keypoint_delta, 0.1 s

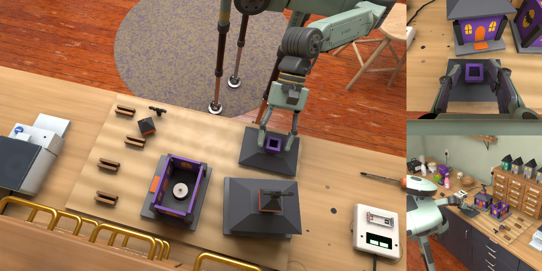R 183 636 267, -18 66 -73, -97 0 24, 56. Base. Camera 713, -1 91 41, 100 1 0

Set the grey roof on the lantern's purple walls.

R500500500461500509539500490 B500500500
